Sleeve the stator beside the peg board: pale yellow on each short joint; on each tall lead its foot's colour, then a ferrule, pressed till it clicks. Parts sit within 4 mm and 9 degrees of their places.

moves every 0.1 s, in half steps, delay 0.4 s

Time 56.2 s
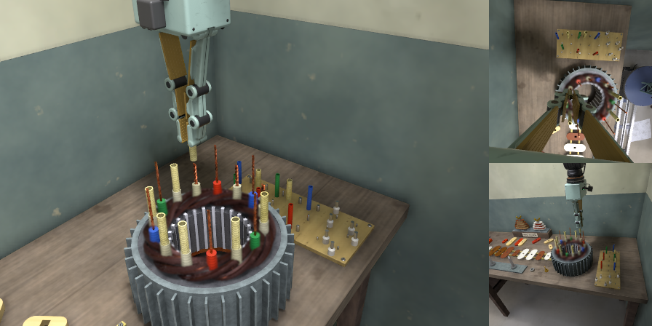C531 R478576402500600500575500434011e553431333

R500538500
R500548500
R499546502
R500528500502500501510
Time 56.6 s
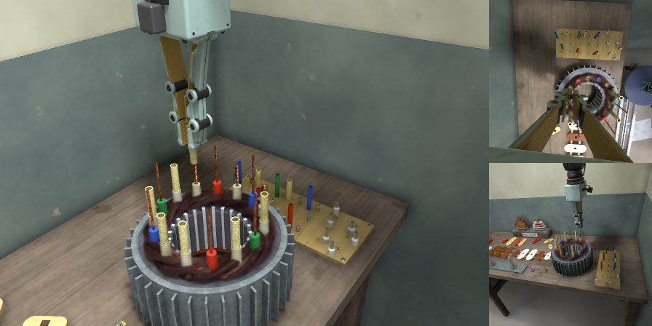C531 R478577401500600500574500433011e552432333

R500510500
hold
hold
hold
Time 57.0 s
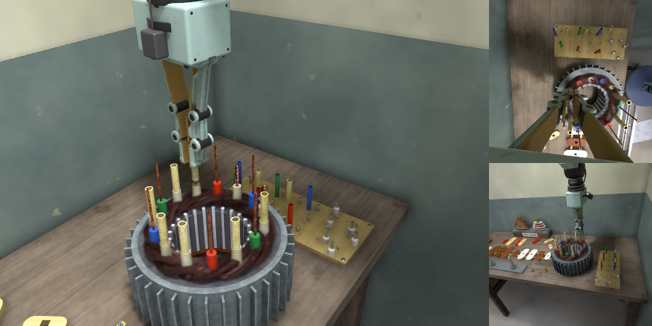C531 R478586401501600499574499433011e550436335

hold
hold
hold
R500488500
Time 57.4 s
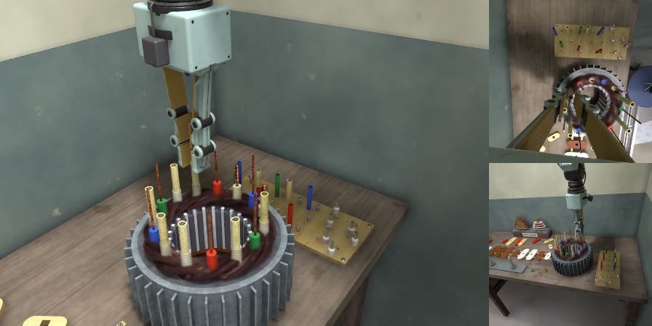C531 R478588402500600500574500433021e549436335

R500472500500498500500
R502446501500494500500
R504432502500488500500
R513428510498478499500
R526438522498468499500
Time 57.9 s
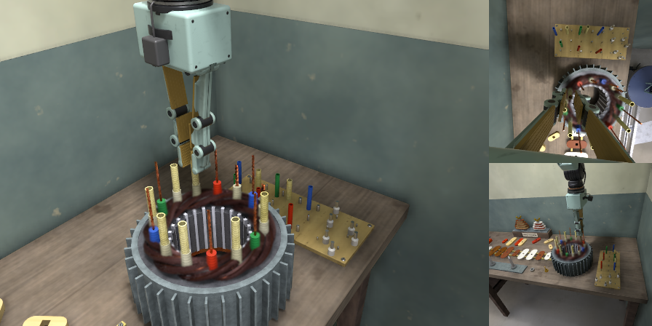C531 R478588401500600500574500433021e550436335

R537464535498464499500
R546490541498462499500
R546512541500462500500
R545520536500462500500
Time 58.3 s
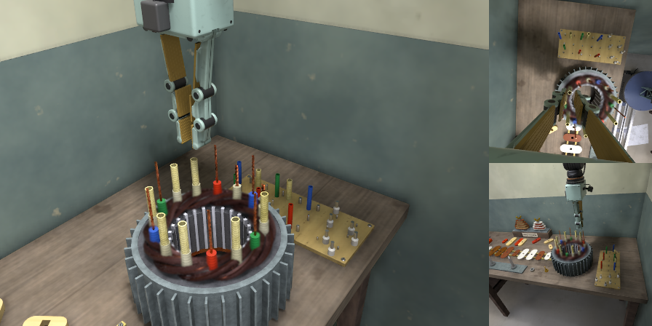C531 R479576402500600501579501438021e554430332

R541524532501464498500
R536528533501464498500
R535530530501462498500
R535532530502462501500
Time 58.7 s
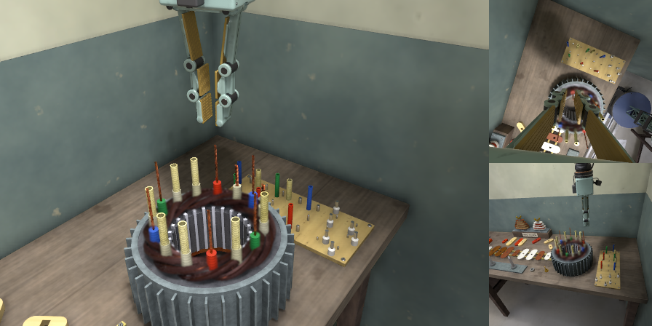C531 R487570409500600500592500461021e560428336

R533534529502464501500
R532534527501464498500
R530534526501464498500
R530534528503462499500
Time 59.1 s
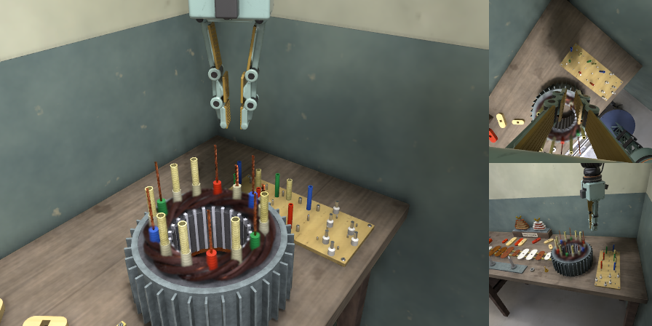C531 R496576416500600499600500492021e563430341

R530536526502462501500
R530538526500464500500
R532540527500464500500
R530540526502462501500
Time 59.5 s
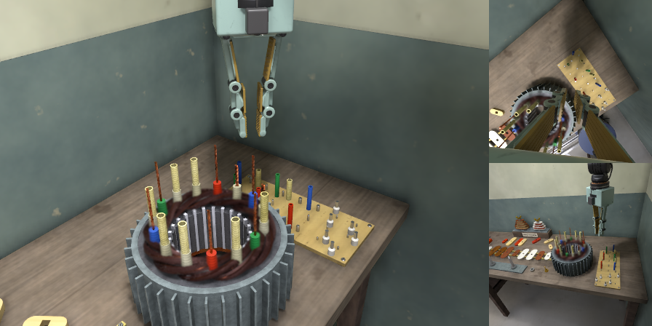C531 R503583422500600499599500515021e565433346

R530544526503462499500
R531550528503464499500
R533554529500464500500
R534556527500464500500
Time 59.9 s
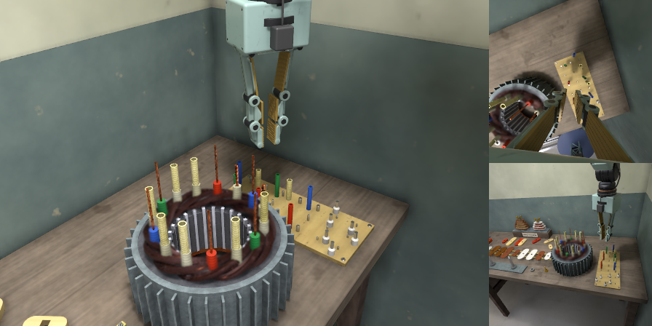C531 R510592428500600499589501545021e566437352

R532562527502468501500
R527560522503476499500
R520550515503488499500
R510536508502496501500
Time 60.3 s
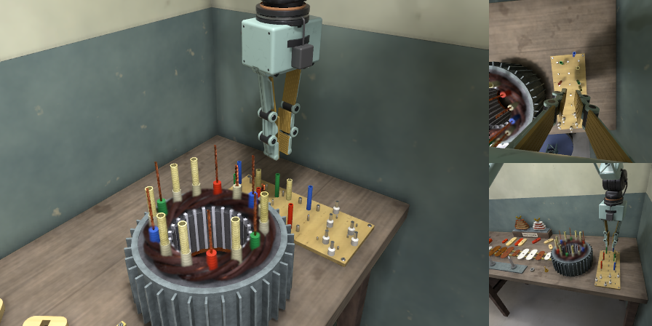C531 R516600433500600499576500565021e568443358

R506516502
hold
hold
hold
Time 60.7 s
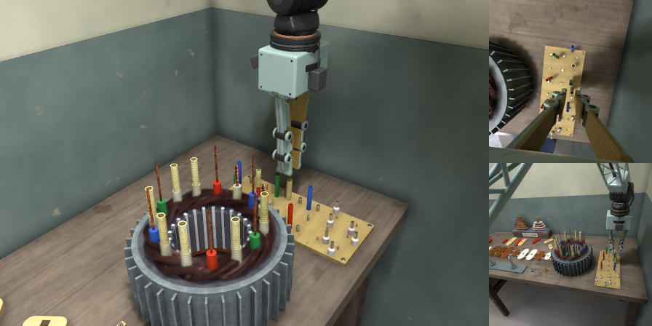C531 R522614438500600499560501580021e569450365

R498516499
R500530500
R500538500
R500532500
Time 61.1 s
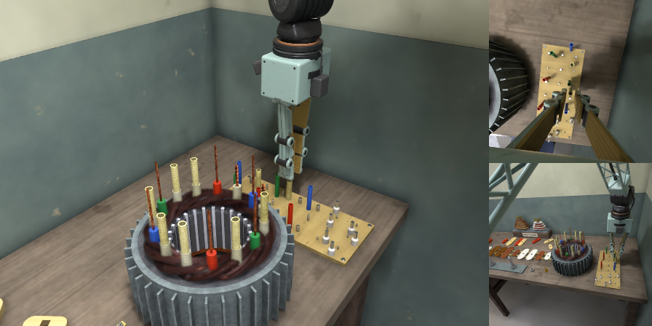C531 R523616439500600500560500580021e569451366

R500520500
hold
R500498500
R500498500500500500488
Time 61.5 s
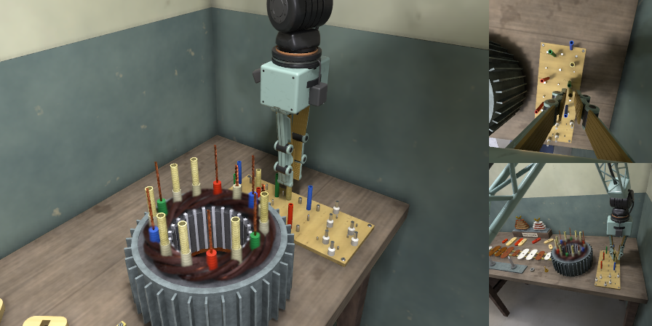C531 R523620439500600500560500580021e568454367

hold
R500500500
hold
hold
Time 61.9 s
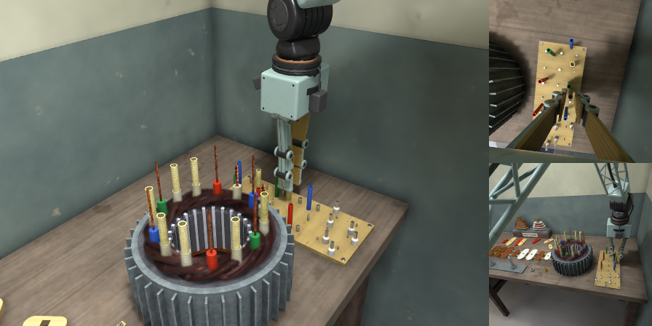C531 R523624439500600500560500580021e567455368

hold
R500486500
R500470500
R497446492500502500500
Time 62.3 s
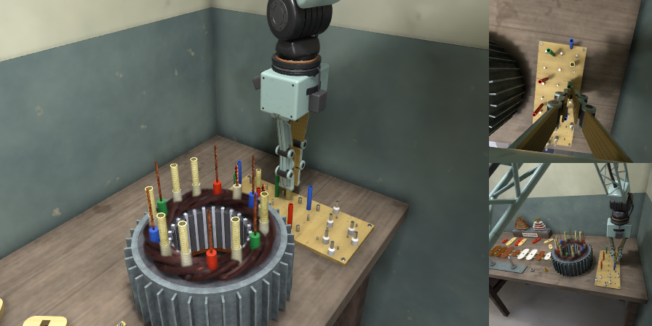C531 R523624439500600500560500580011e567455368

R495432481500504500500
R490414463500506500500
R485404448501508498500
R481406438499510497500
R479408432498512499500
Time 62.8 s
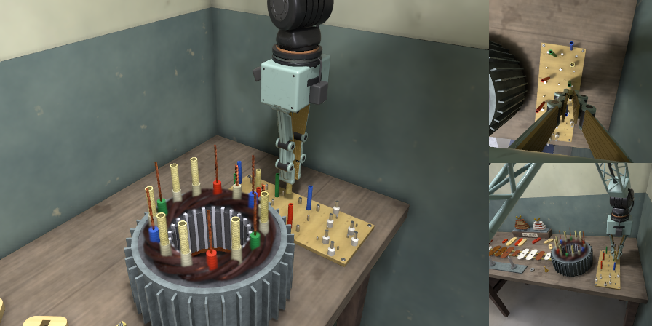C531 R523618438500600500560500580011e568451366

R481412431496512498500
R479414426496512498500
R475418425496512498500
R477420421496512498500
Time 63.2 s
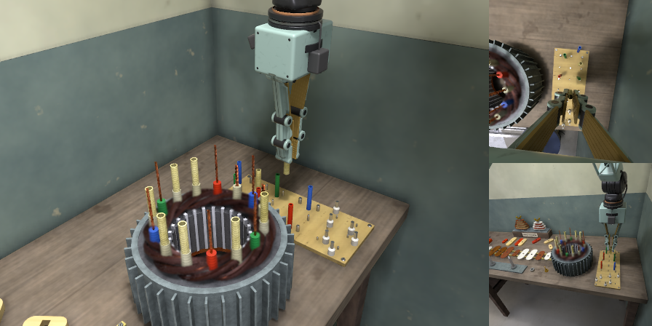C531 R520599428500600501565499576011e570436354

R477426416496512498500
R474436411496510500500
R474456413496508500500
R477480421496508498500
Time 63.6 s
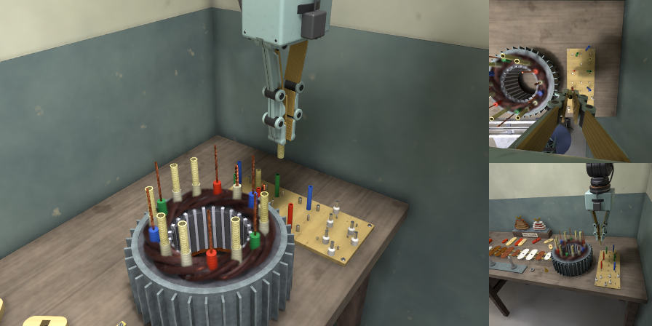C531 R515581413500600502571499570011e572423339

R482518440
R487544460496504498500
R493550480496502500500
R497538492
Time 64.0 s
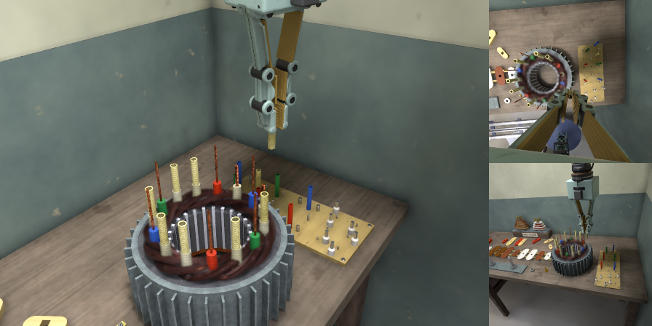C531 R511568398499600502576499565011e574412324

R501518498
hold
hold
hold
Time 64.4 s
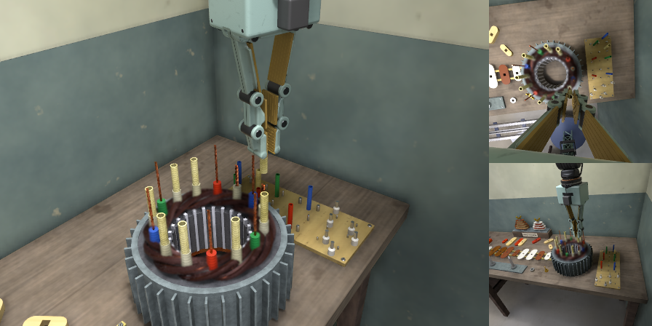C531 R507572386501600501579499562011e570413321

R500506500
R501512498
R500518500
R500524500
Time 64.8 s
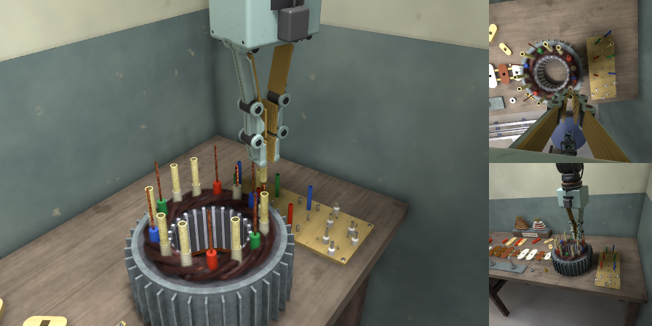C531 R507576386500600500578500562011e570414322

R500536500
R500550500
R500544500
R500528500500500500510
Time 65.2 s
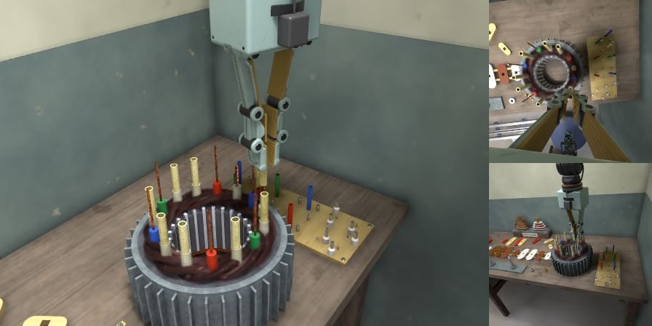C531 R507577386500600500578500562011e569414323

hold
R500504500
hold
hold
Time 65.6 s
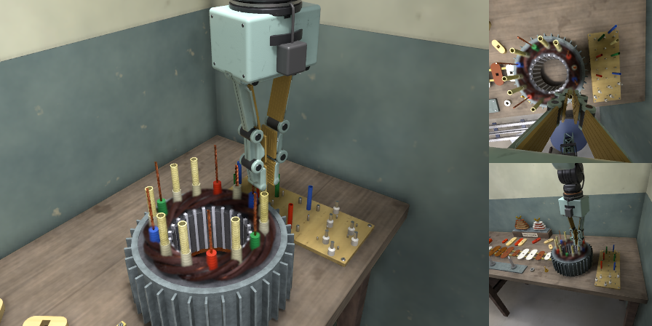C531 R507587386500600500578500562011e565418327

hold
hold
hold
hold
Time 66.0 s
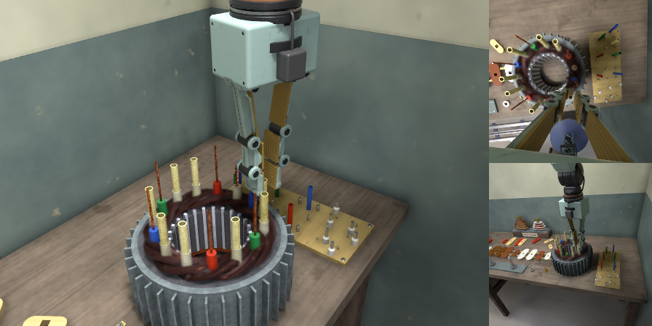C531 R507588386500600500578500562021e565419327

hold
hold
R500486500
R499470502
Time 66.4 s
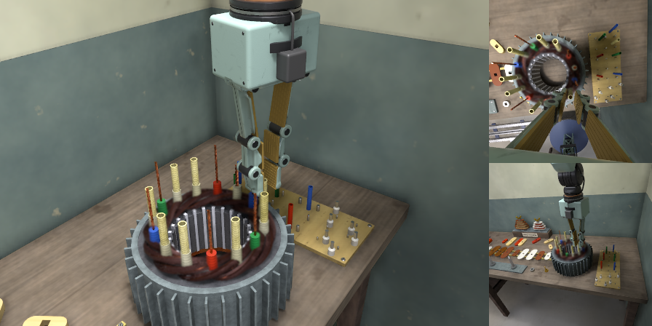C531 R507588386500600500578500562021e565419327

R501442509500498500500
R500428520500496500500
R500432541500494500500
R498456566500492500500
R496492592498492499500
R497518605500490500500
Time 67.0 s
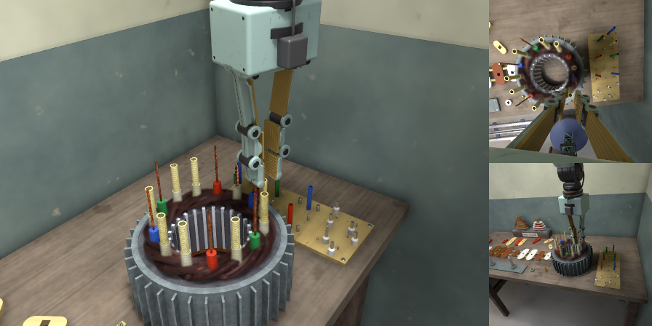C531 R507584386500600500578500562021e567416325

R497542610500490500500
R499554606502488501500
R499564601504488502500
R498572597504488502500
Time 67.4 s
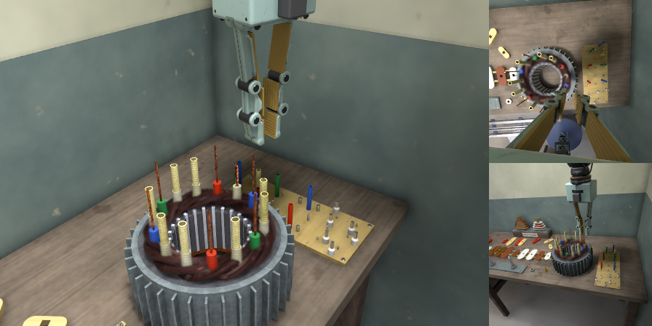C531 R507572396500600500575500566021e570417329

R499578591504488500500
R498584586506490500500
R496588581506490502500
R499590575506490502500
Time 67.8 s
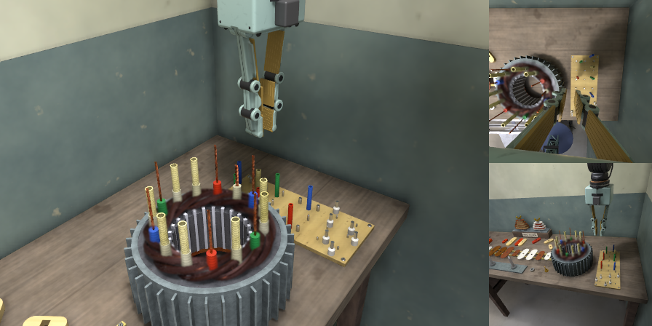C531 R507580418500600498570501572021e567431345

R500594563504492502500
R498588545506494502500
R500568526
R502546512
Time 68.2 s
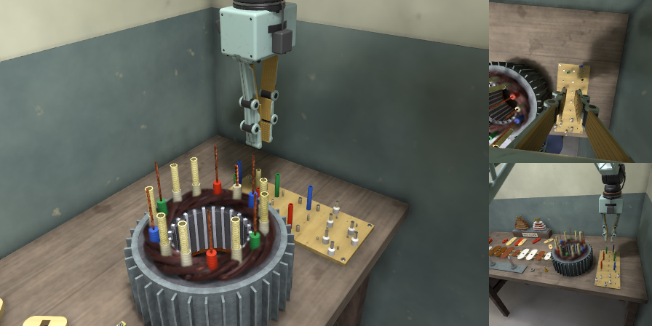C531 R506598439501600498563501577021e563448360

R500522504
hold
hold
hold
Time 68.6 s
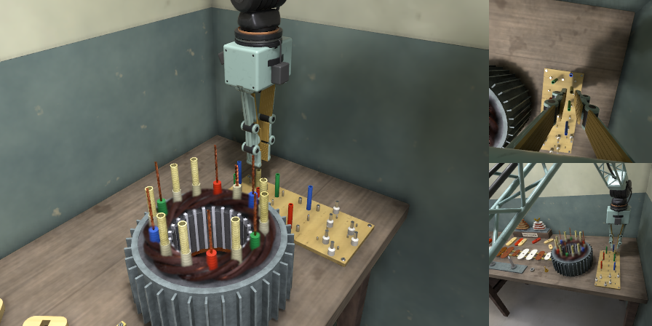C531 R506615449501600498560501580021e560463369

R500512500
R501522498
R500528500
R500524500
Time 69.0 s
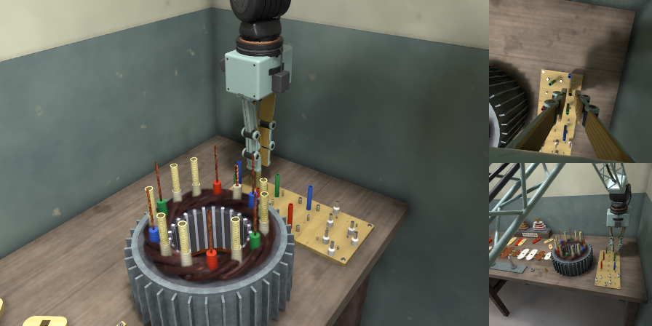C531 R506618449500600500560500580021e560464370

R500514500
R500508500
hold
R500500500500500500489
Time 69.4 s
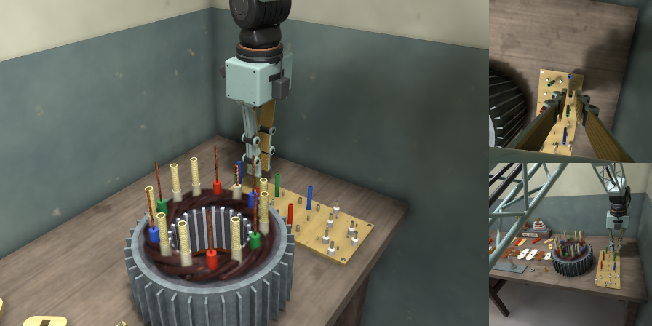C531 R507622449500600500560500580021e559466371

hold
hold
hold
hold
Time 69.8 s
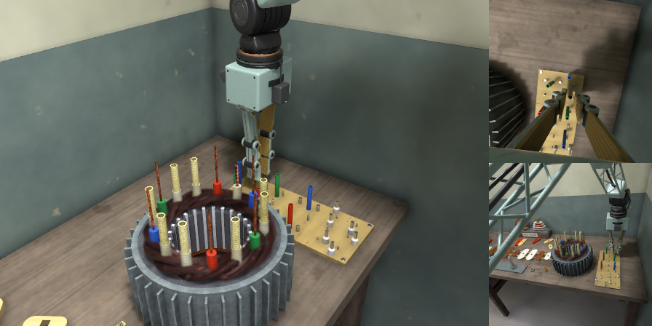C531 R506624449500600500560500580021e559467371

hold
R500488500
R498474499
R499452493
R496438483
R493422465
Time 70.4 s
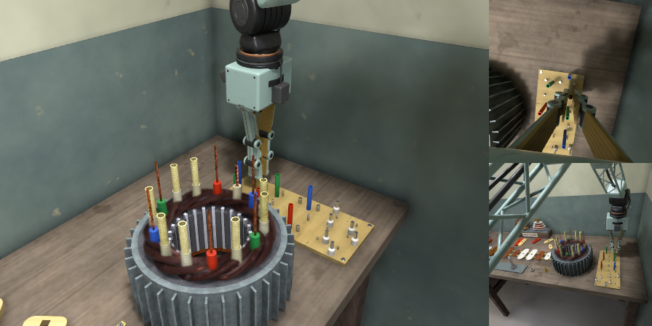C531 R506624449500600500560500580011e559467371

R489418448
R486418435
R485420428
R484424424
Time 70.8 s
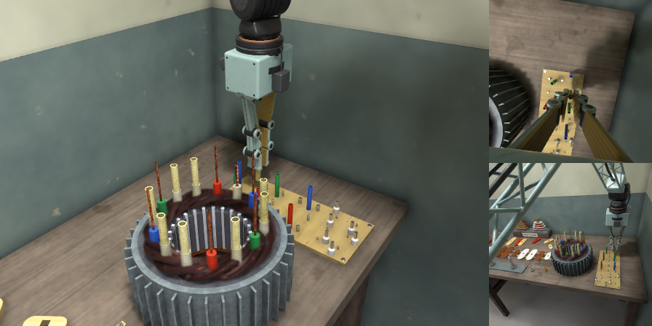C531 R506617448500600500560500580012e560461368

R485426422
R483430421
R485434418
R484436415
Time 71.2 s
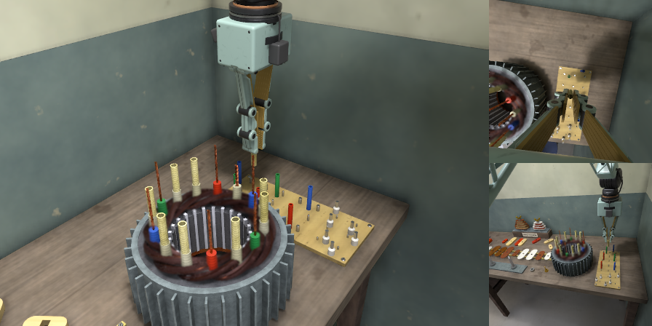C531 R504600437499600502560499580011e562445356

R484444415
R484460424
R488480436
R491500459
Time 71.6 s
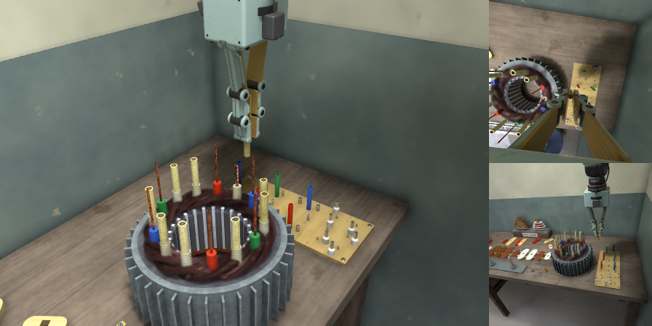C531 R500583418499600502560499580011e563431343

R496514479
hold
hold
hold
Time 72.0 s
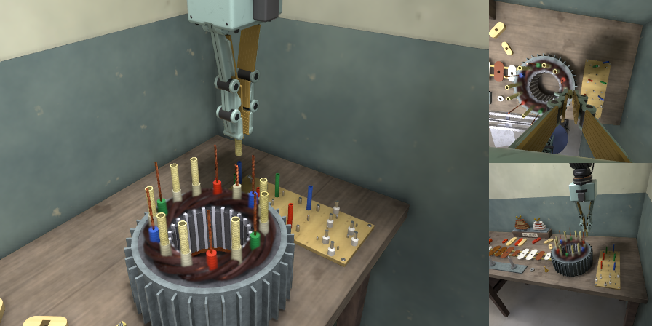C531 R497574403500600502560499580011e564422331

R498502499
hold
hold
R500504500
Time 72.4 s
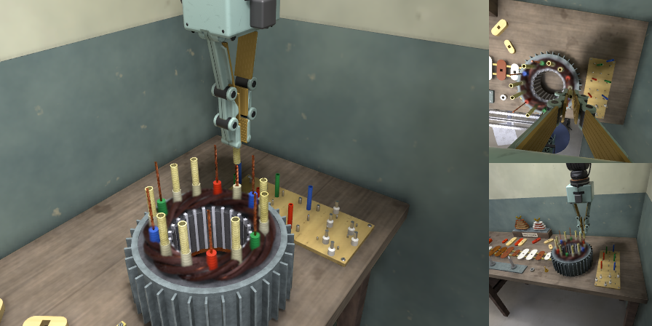C531 R496576400500600501560499580011e563422331

R498510499
R498518499
R498524499
R500538500
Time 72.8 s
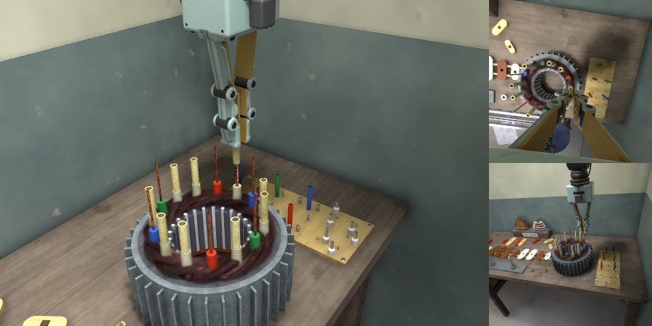C531 R496576400500600500560500580011e563423331

R499548502
R499542502
R500528500500500500509
hold
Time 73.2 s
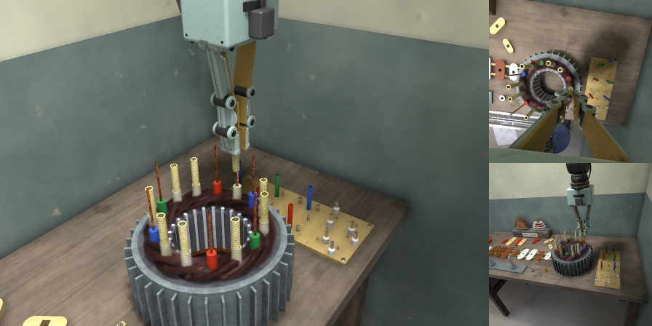C531 R496580400500600500560500580011e562424332

R500504500
hold
hold
hold
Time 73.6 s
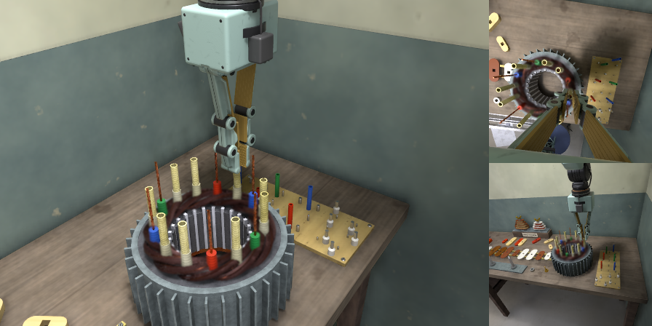C531 R496588400500600500560500580018e559428335

R500486500
R502470501
R507448503
R516436509
R532448518
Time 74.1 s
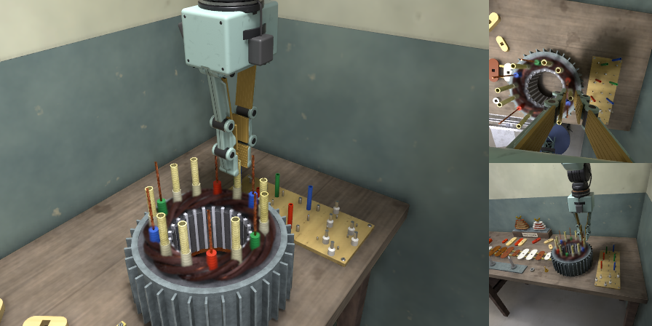C531 R496588400500600500560500580021e559428335

R547474528
R562520537
R570552540
R566578539
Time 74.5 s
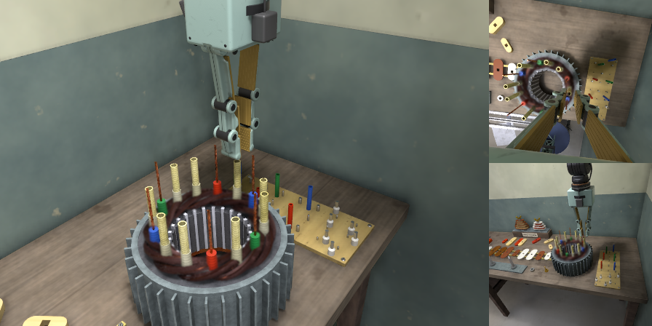C531 R497579401500600500560500580021e563423332

R556590532
R546600526
R535602521
R522600514
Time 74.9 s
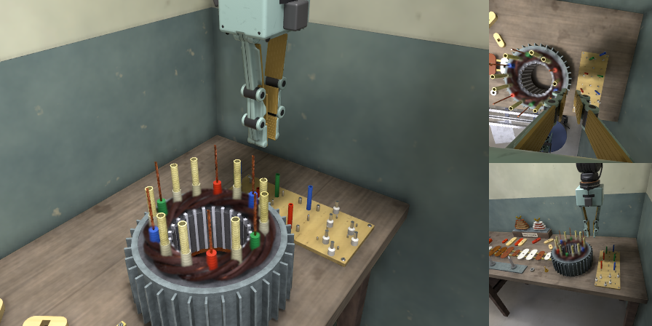C531 R509580408500600500560500580021e569423336

R514592508
R507568503
R502540501
R501516498
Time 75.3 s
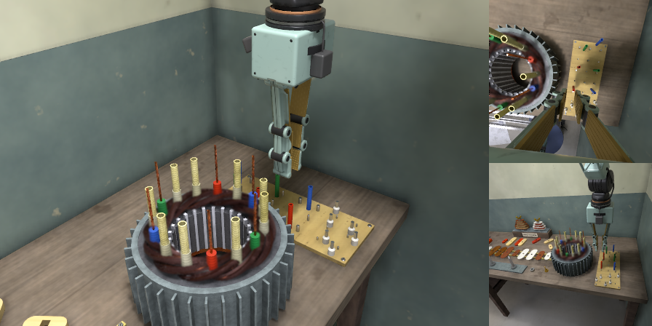C531 R519600413500600499560501580021e569432348

R500504500
hold
hold
R500512500
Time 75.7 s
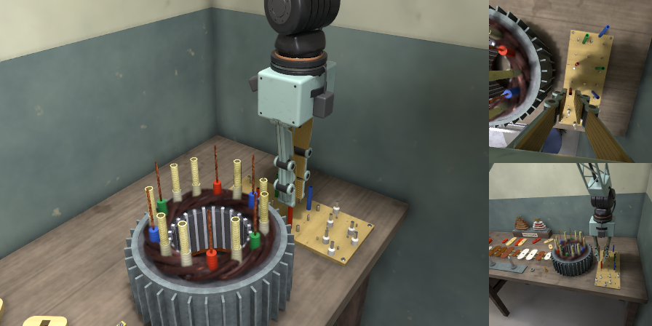C531 R522616414500600499560500580021e565440354

R500522500
R500530500
R500526500
R500516500
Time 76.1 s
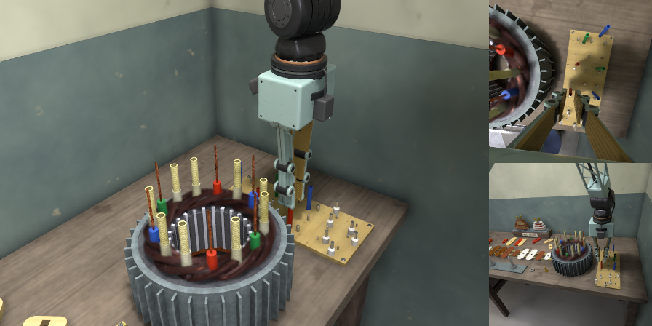C531 R521616414500600500560500580021e565440354

hold
hold
R500500500500500500488
R500500500
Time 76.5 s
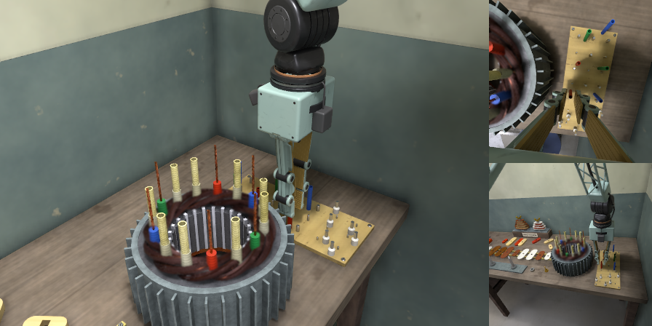C531 R521622414500600500560500580021e564443356

hold
hold
hold
hold
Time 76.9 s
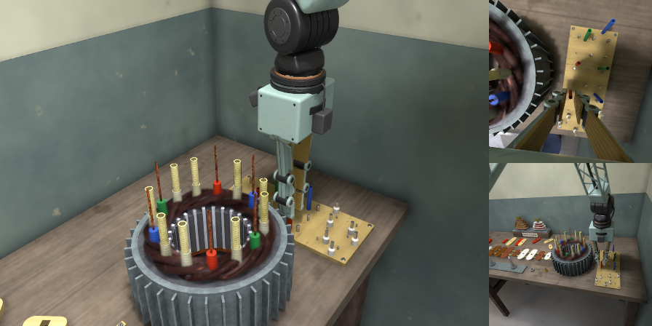C531 R522622414500600500560500580018e564444356

R500488500
R500470500
R500442500500498500500
R499418497500496500500
R495400491500492500500
R491392485500490500500
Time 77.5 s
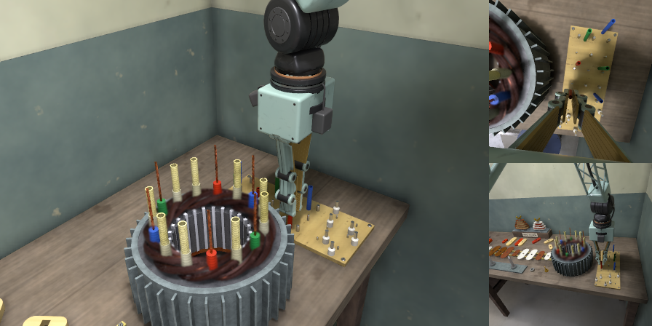C531 R521621414500600500560500580009e564443356

R485392479498490499500
R482394471498488499500
R476398459498488499500
R471404451498488499500
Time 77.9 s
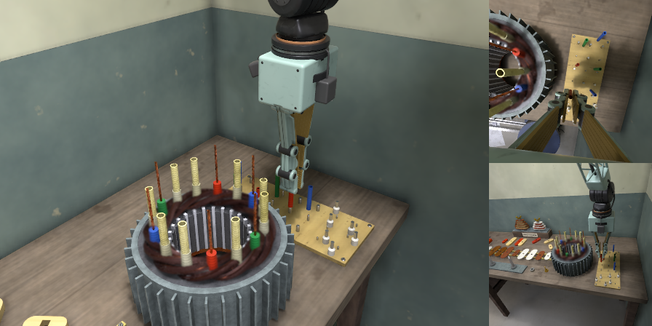C531 R521605414500600501557500582009e568433349

R466412442498486499500
R459422433496486498500
R455432422496486498500
R451444416498486499500
